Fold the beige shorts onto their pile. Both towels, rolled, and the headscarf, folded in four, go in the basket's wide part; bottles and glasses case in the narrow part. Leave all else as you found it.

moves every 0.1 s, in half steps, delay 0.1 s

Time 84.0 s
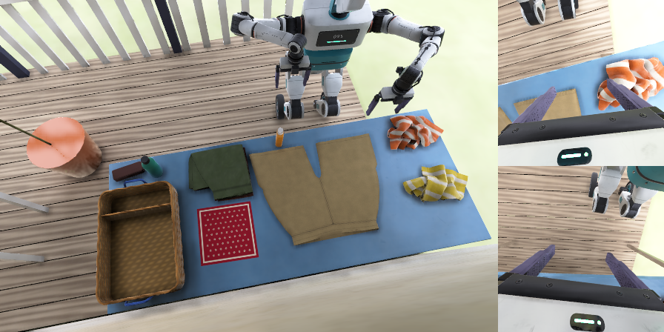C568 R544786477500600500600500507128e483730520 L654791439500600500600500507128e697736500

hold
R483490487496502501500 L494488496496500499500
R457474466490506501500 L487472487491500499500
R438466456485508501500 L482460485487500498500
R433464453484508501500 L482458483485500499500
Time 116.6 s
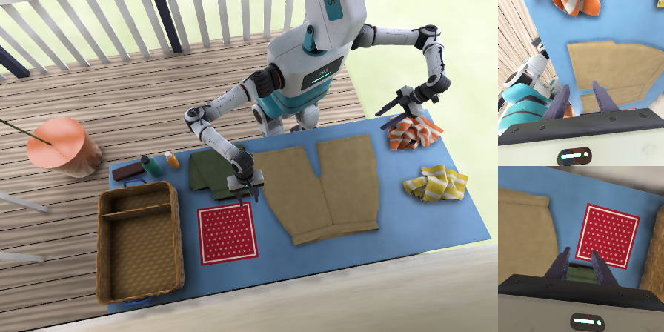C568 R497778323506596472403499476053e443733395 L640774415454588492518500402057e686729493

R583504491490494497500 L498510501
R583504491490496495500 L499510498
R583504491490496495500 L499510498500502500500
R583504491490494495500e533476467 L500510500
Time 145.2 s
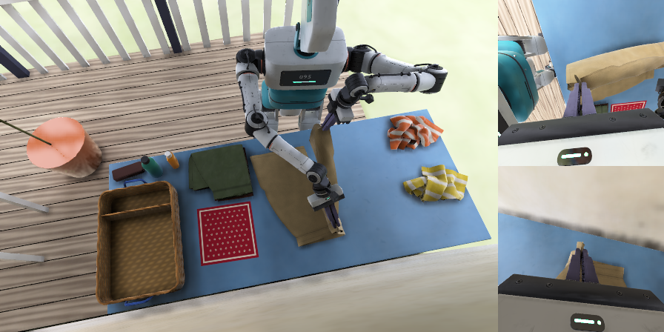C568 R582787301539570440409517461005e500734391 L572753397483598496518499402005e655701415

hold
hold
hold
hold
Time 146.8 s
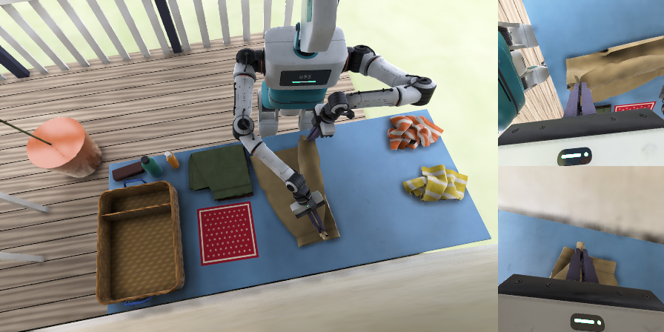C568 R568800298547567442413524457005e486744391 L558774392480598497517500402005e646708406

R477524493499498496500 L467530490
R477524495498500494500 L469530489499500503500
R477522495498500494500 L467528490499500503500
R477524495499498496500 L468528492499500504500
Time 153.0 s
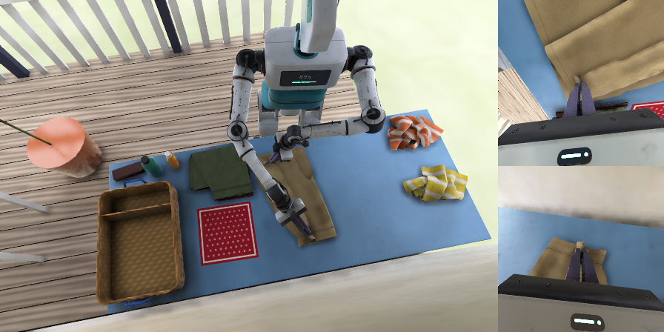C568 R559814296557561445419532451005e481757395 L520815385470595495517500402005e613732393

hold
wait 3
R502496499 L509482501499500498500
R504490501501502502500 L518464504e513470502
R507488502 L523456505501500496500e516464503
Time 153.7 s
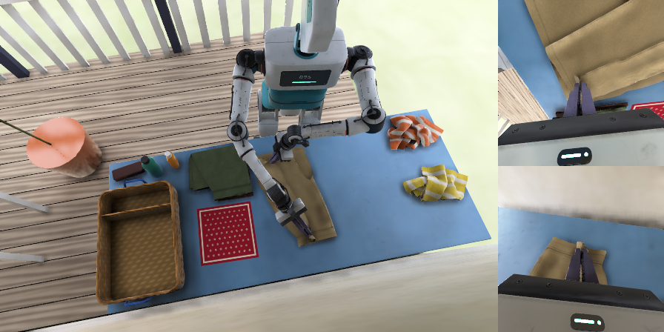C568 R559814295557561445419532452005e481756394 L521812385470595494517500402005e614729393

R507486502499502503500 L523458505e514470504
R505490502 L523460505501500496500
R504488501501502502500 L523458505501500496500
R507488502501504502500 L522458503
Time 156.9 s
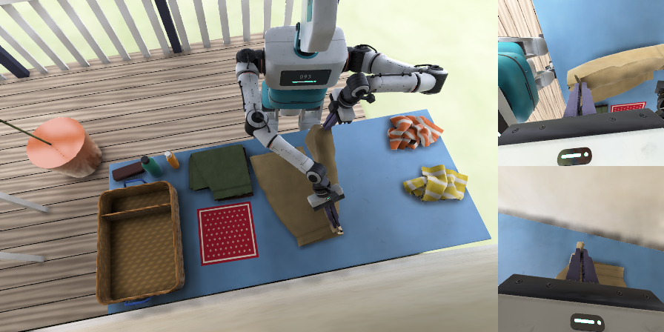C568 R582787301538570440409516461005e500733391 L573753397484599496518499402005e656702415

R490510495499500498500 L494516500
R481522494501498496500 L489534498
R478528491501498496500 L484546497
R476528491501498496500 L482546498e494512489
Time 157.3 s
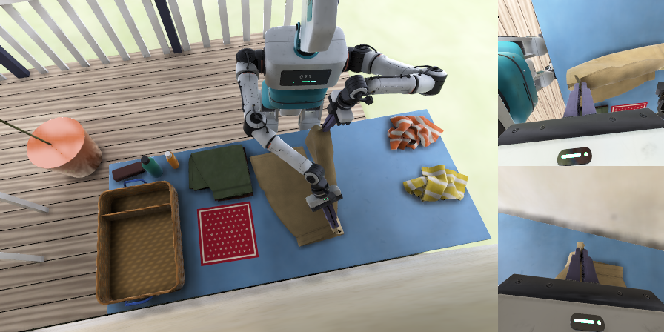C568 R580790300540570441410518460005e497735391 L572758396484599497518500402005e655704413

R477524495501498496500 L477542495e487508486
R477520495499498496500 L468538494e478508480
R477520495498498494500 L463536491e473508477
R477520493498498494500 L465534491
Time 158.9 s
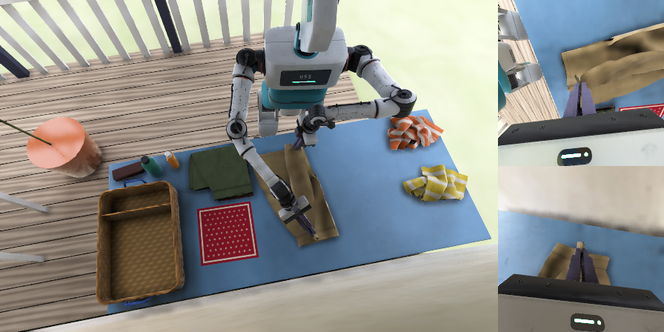C568 R561807296558561446419533451005e480754394 L544788389484599497518500402005e629714397

R487510498497492492500 L468530492e469516489
R491508499497494492500 L466530493e470512491
R493504498500494494500 L466530495
R493504498500494494500 L466530495
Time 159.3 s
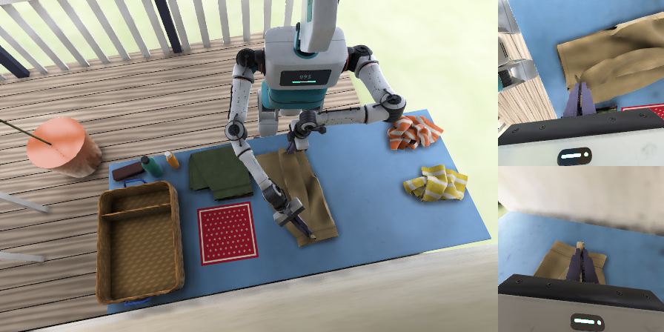C568 R558809295564557448424537446005e479759395 L537794388484599497518500402005e621717395

R494504500498494494500 L468530492
R494506500498494494500 L468528494
R496502499 L478518497
hold
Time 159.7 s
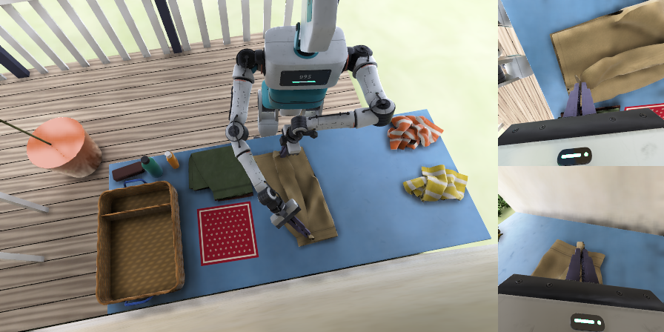C568 R556810295569554451428539443005e480761396 L530801387484599497518500402005e614721394

L499500498
hold
hold
R497502499501502502500 L491510499
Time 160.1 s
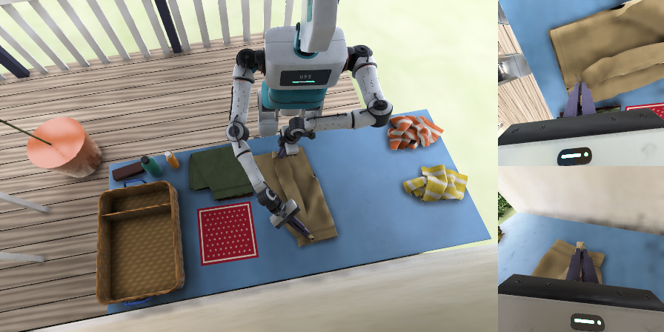C568 R556810295569554451428539443005e480761396 L529801386483599497518500402005e614721394

R496504499 L480520496
R495506498501502504500 L475522496
R496508499501504504500 L475522496
R497506499501504504500 L475522496499500503500
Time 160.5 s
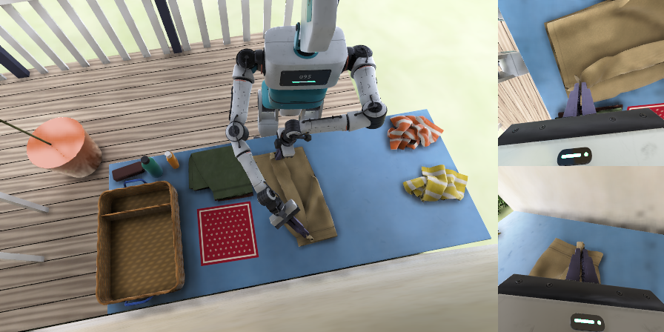C568 R556811295566556450426538445005e480760396 L525806385484599497518500402005e609724393

R496506499 L475522496
R496506499501502502500 L476522498
R496508499501504502500 L480520496
L486514496
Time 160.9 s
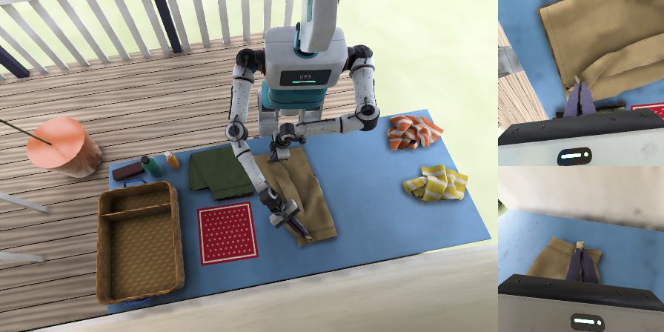C568 R555813295564557449424537447005e479760396 L519811385483598497518500402005e604728393

hold
R498500501501500502500
hold
hold
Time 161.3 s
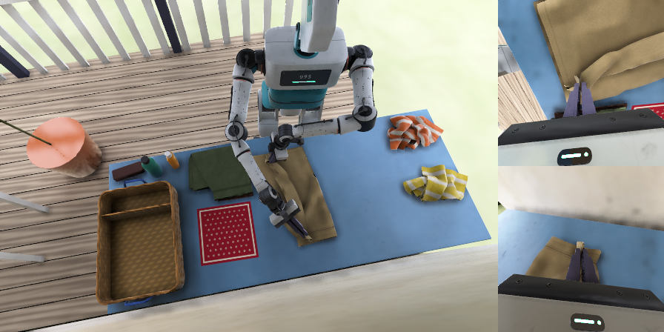C568 R554813295563558449423536447005e479760396 L519811384483598497518500402005e603728393

R500500500500500500512
hold
hold
hold
hold
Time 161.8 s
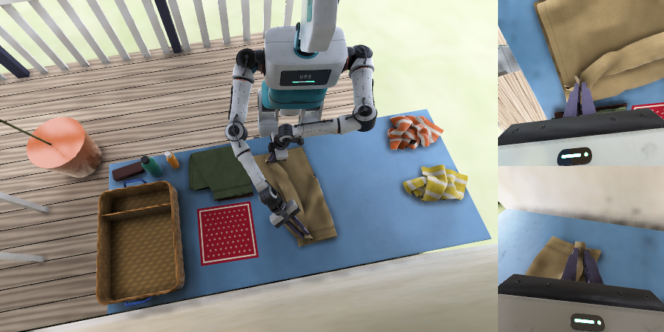C568 R554813295563558449423536447017e479760396 L519811384483598497518500402005e603728393

hold
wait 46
R490502497499504503500
R479504494499506504500
R474502492500506506500
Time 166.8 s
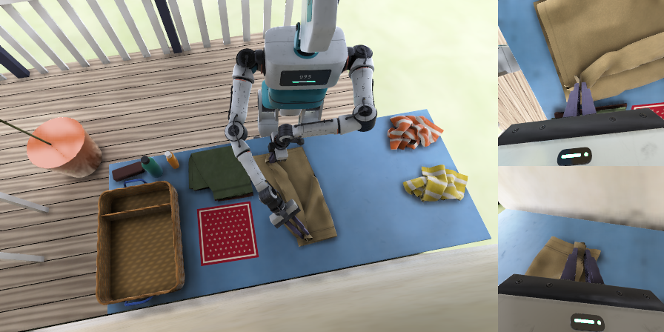C568 R553813294561559447422535448017e478759396 L519811384483598497518500402005e603728393

R477504493500506506500
R478502493500506506500
R477502493502506506500
R470502493500506506500
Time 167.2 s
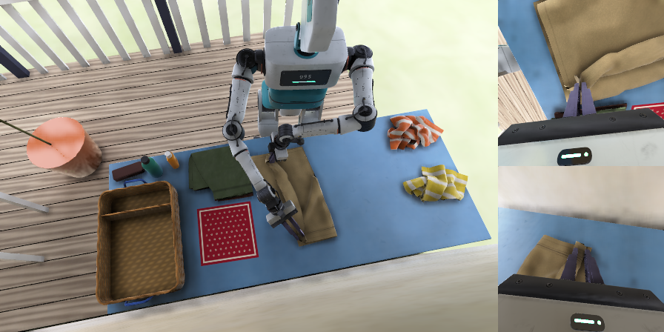C568 R548814293556561445418531452017e476757395 L519811384483598497518500402005e603728393

R465502495500506506500
R464500493499504504500
R464500493499504504500
R464500493499504504500
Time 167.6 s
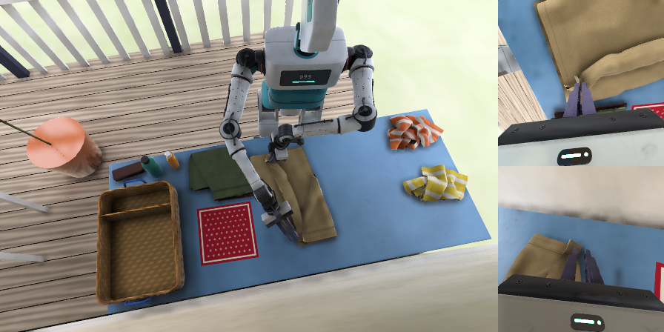C568 R540814291551564442415528455017e472755396 L519811384483598497518500402005e603728393

R462496494499504504500
R458488500
R455480505503502501500
R451474506503502503500
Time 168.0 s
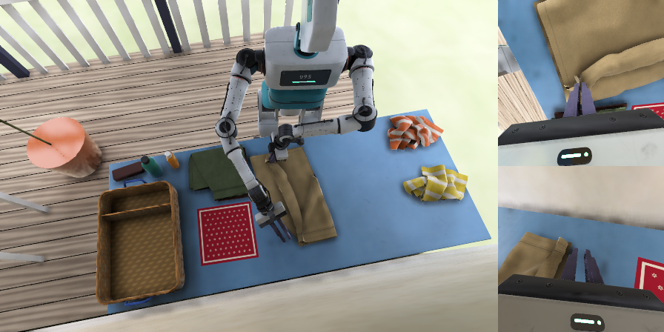C568 R531812291548565441413526457017e466753397 L519811384483598497518500402005e603728393

R454472507503502503500
R454474507503502503500
R455472509503502503500
R457464517508502504500
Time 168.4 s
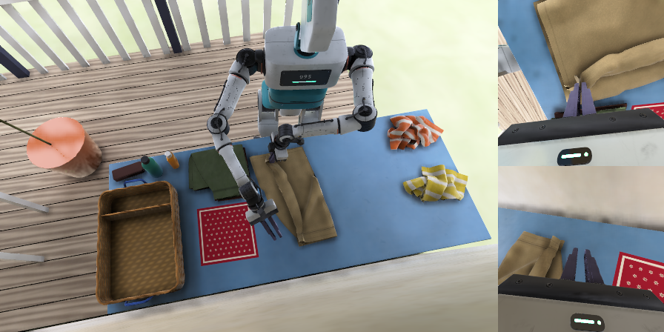C568 R521807292546567442412525460017e458749399 L519811384483598497518500402005e603728393

R463456527512502504500
R467450533512502504500
R467450534514500504500e469456515
R467450533514500504500
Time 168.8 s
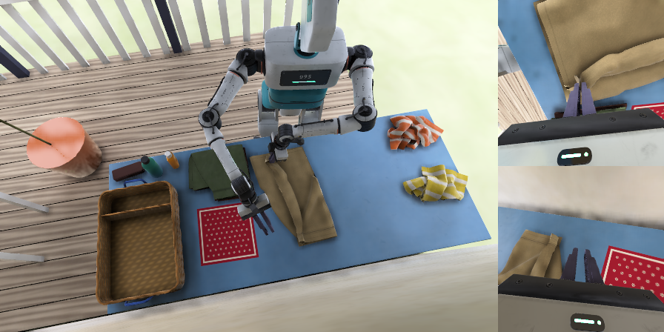C568 R513797298543573447411525463017e450740402 L519811384483598497518500402005e604728393

R467450533514502504500
R465452535514502504500
R469454532514500504500
R481472517
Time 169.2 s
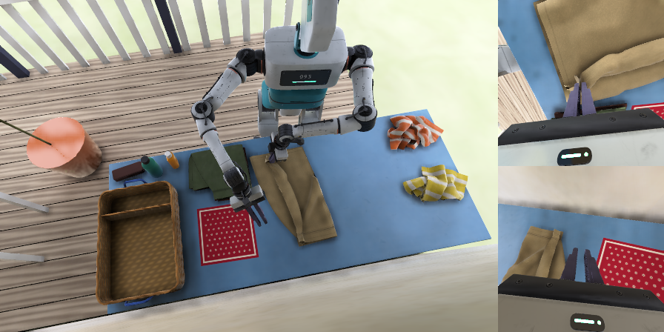C568 R505786306540579454409526467017e446733405 L519811384483598497518500402005e603728393

R493490504
hold
R500500500
L500500500499500498500
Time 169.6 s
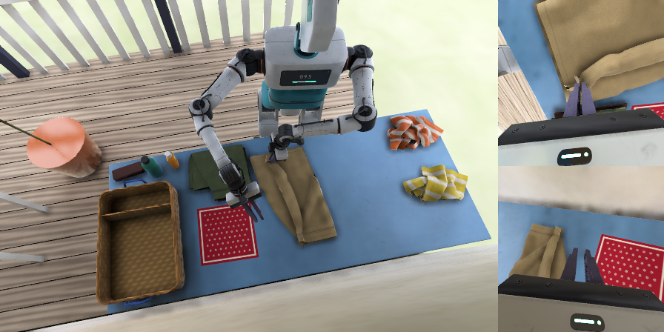C568 R503783307540581456409526467017e445732405 L519811384483598497518500402005e603728393

L502506499502500487500
R500502500 L502512499503500478500
L500514500504500473500e435496514
L503512501504500475500
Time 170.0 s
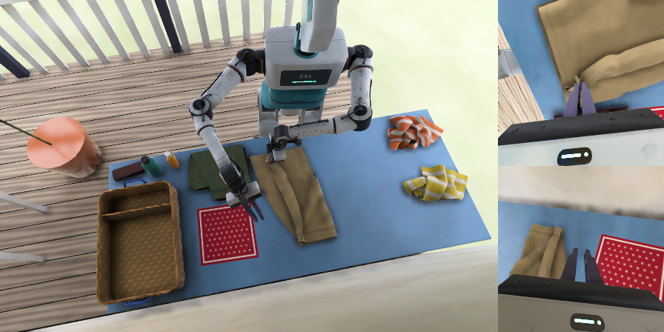C568 R503783307539581456409526467017e445732405 L519813384494600499518500402005e594728395

L502506499503500484500
L500504500
hold
hold
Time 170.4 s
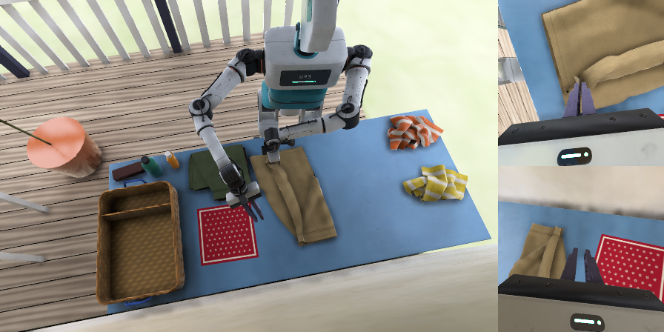C568 R503783307539581456409526467017e445732405 L519814384504600501518500402005e589729396

L500500500500500500533
hold
hold
hold
hold
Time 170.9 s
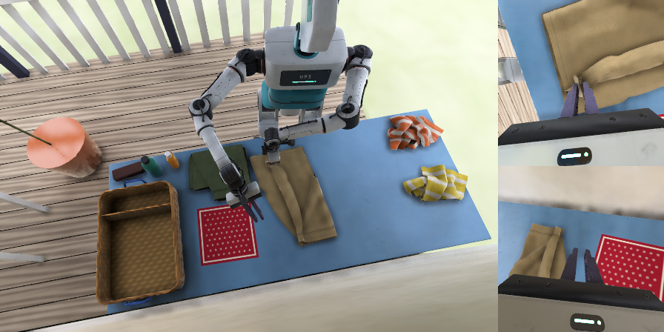C568 R503783307540581456409526467017e445732405 L519814384504600501518500402035e589729396

hold
hold
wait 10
L500498500499500504540
L500494500498500507540
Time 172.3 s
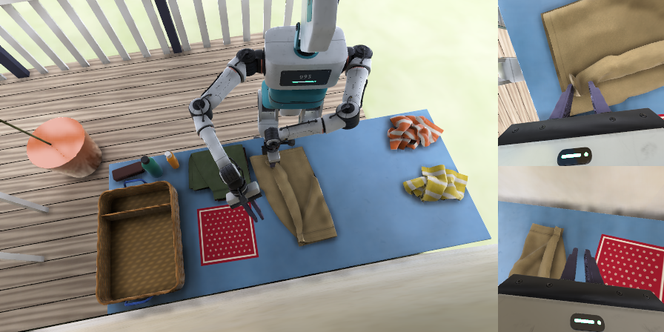C568 R503783307540581456409526467017e445732405 L519814385502600501518500402038e590729396

L502492499498500505540
L504494499499500503540
L504494499500500500540
L506492498502500499540
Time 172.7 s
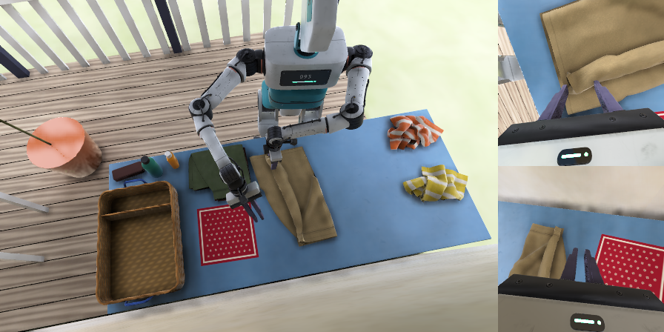C568 R503783307540581456409526467017e445732405 L520813384500600499518499402084e592728396

L513482495501500502525
L520472491499500504500
L524466490498500507500
L528468490498500507500
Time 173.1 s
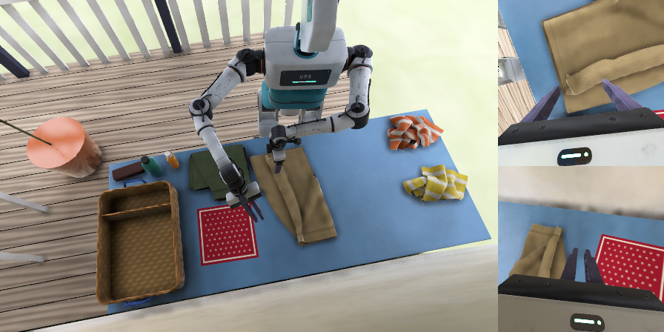C568 R503783307540581456409526467017e445732405 L524807383497600499518500402109e599725394

L551486493
L571504497e568492496
L580512498e576492499
L579514496e573496503
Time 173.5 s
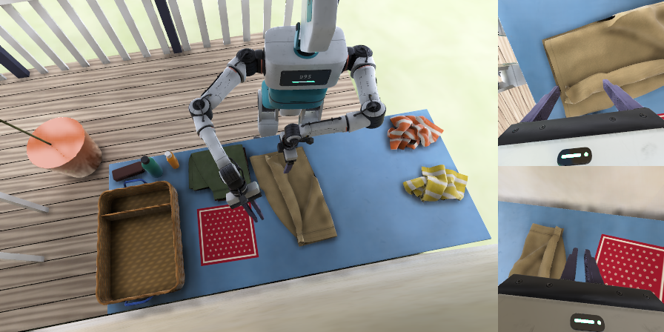C568 R503783307540581456409526467017e445732405 L537806382495600498518499402109e613722394

L561522498e554506503
L542530500502500499500e537512502
L534534501
L532532500
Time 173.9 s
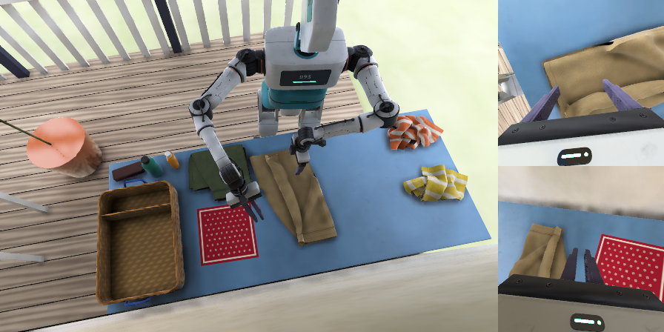C568 R503783307540581456409526467017e445732405 L548812382495600499518500402109e623725394

L519526500
L502522499
L494520500
L491518499
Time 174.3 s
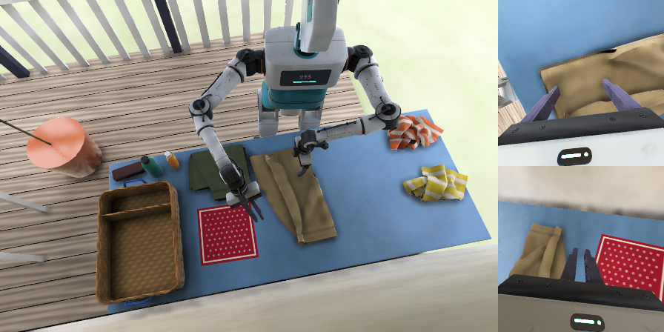C568 R503783307540581456409526467017e445732405 L550818382495600499517500402109e624728394

L479510494
L464502493499500503500
L456498494
L456498494499500503500
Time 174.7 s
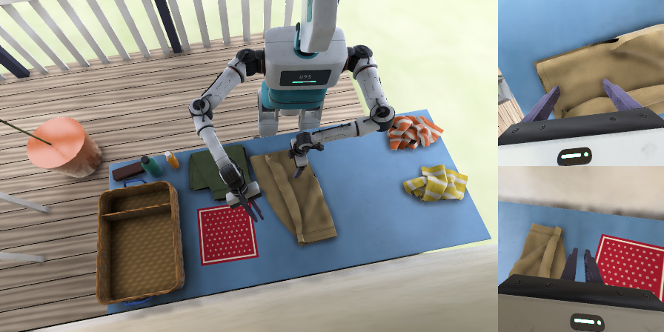C568 R503783307539581456409526467017e445732405 L543819380494600499517500402109e618729393

L456500494e463504498
L455500492499500503500e461504498
L457500491e462500500
L458500493499500504500
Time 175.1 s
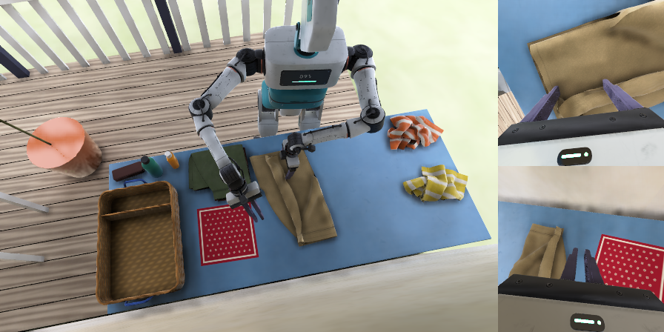C568 R503783307539581456409526467017e445732405 L534819379493600499518500402109e610730393

L456498494
L456498494
L457500491499500503500
L457500491499500504500
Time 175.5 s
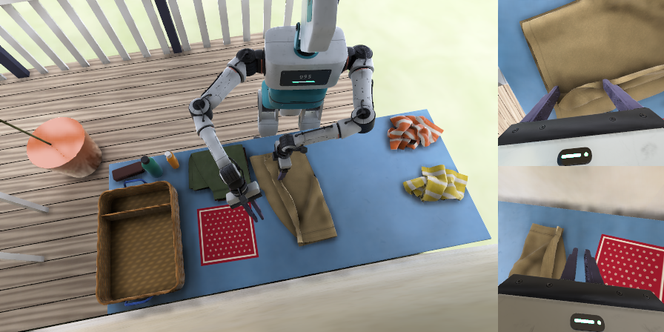C568 R503783307539581456409526467017e445732405 L524819377491600498518500402109e601732393

L456500494499500509500
L454500495496500514500
L453498493497500516500
L453498493497500516500
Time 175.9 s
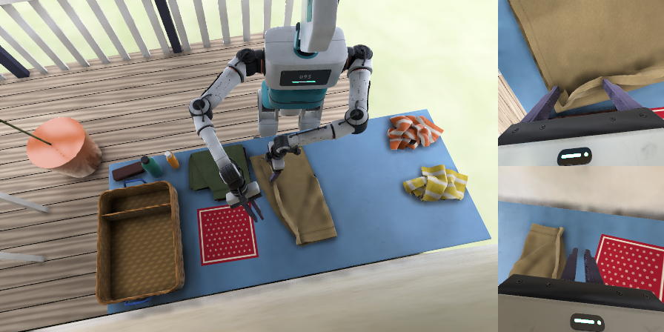C568 R503783307539581456409526467017e445732405 L514818376482598497517500402109e597735394

L451498493497500516500e491504503
L451498493497500516500
L453498493497500516500
L458496493497500516500
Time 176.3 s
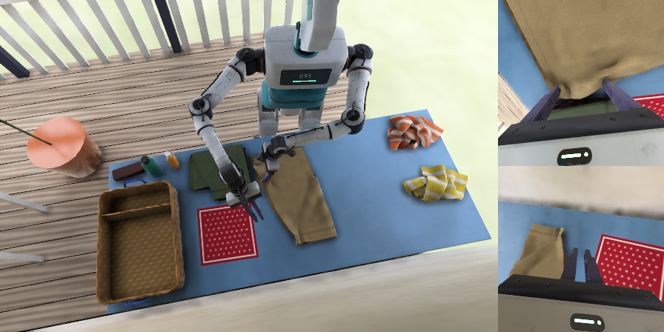C568 R503783307539581456409526467017e445732405 L504818374471596495517500402109e594737395

L475476494498500511500
L492458494
L500448494
L506448492
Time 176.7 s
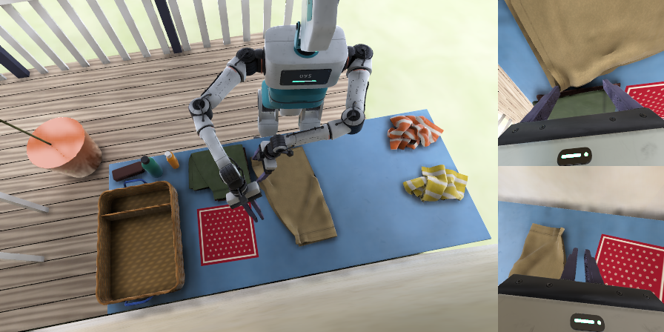C568 R503783307540581456409526467017e445732405 L500810373466594494517500402109e595735395

L528458488501500496500
L549468483502500489500e525470498
L559470482502500487500e525468498
L561470479502500487500e529474499
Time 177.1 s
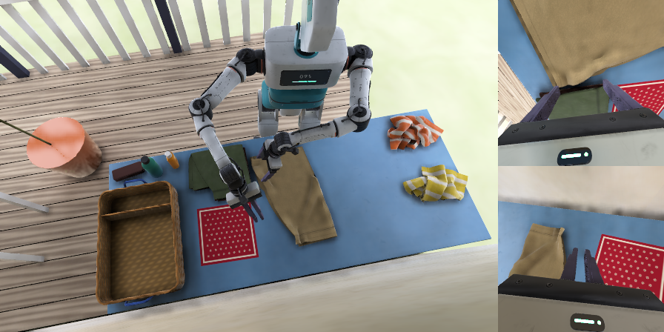C568 R503783307540581456409526467017e445733405 L509802370472596494517499402109e600729394

L561472479504500488500e527476499
L557476482502500489500e523480499
L536484488
L511494496501500497500
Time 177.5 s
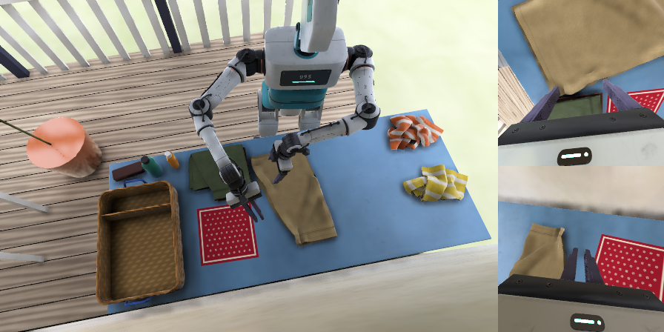C568 R503783307540581456409526467017e445732405 L520797366479598496517499402109e605725394

hold
hold
R501502510508512499540 L517500494500500500462
R505504520516526499540 L536498488
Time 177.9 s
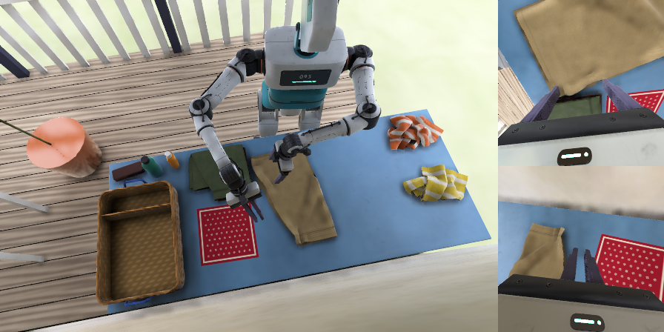C568 R503784308538582456408527471017e445732405 L522797365479598496518500402109e606725393

R508504523518530498540 L544496485
R506504523518528498540 L543496483
R504506524518528498540 L541498484499500503500
R506506523518530498533 L541498484
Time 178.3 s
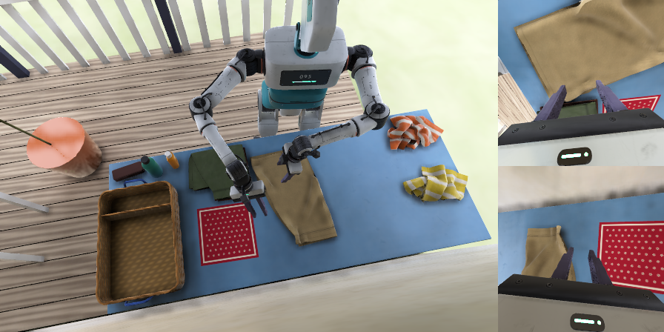C568 R504785313530587461405531496057e446729405 L531796362478598496517500402071e615725393

R508504525518530498500 L544496485e535496503
R507506525518528498500 L544496485e535494505
R505506526518528498500 L541496484e534496505
R507504525518528498500 L541498484501500502500e534498505
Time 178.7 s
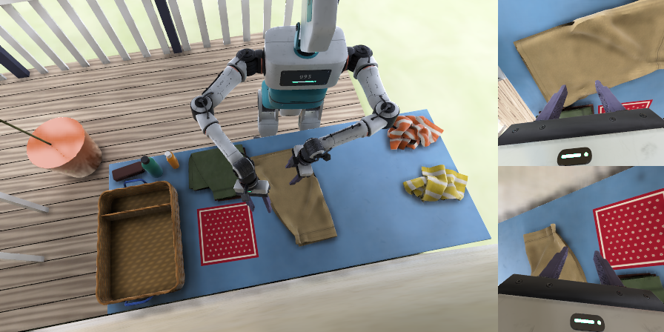C568 R506786319523591467408531522071e448726404 L541795359478597496517500402071e623725394

R508504525520528497500 L542498486
R507504525520528497500 L544496485
R507506525518528498500 L543496483
R508506525516530499500 L539498485500500500500
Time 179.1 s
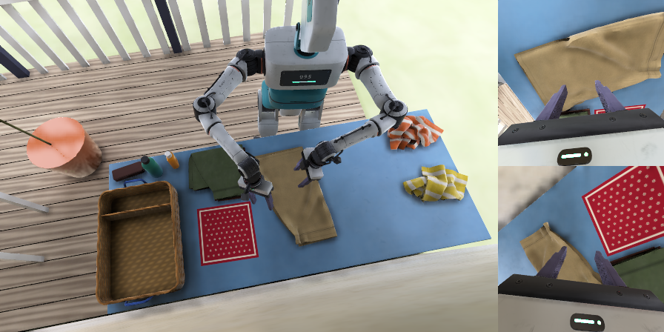C568 R507787324519595476416528545071e451725402 L550794355477597496517500402071e631725396

R512514523515530499500 L532506489
R518522521513528502500 L525514493
R522528520511528502500 L521516493
R521528518510530503500 L521516493499500503500
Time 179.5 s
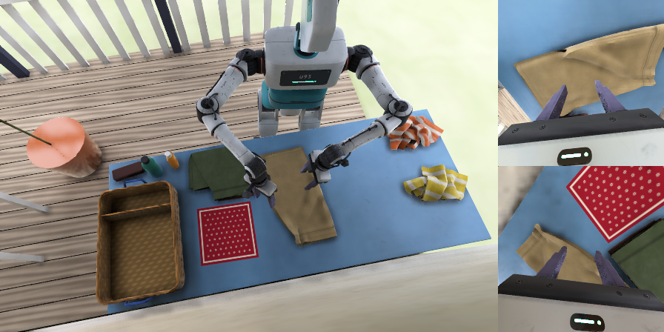C568 R511791329513597482428522566071e455724400 L556797353477597496517500402071e635727397

R521528518510530503500 L521516493
R521526518510530503500 L521516495
R522526520510528503500 L519516494
R520526521511528502500e526498489 L521516493
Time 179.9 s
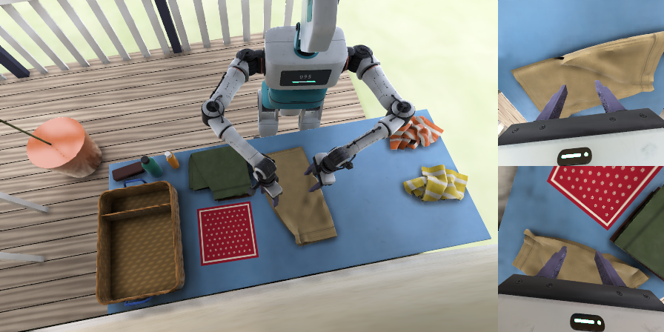C568 R516797333507599486445515582071e460725398 L561800352475597495517500402071e639729398

R522526520511530502500 L521516493
R521524518510530503500 L521516495
R522526520510528503500 L521516495
R522526520511528502500 L521516495
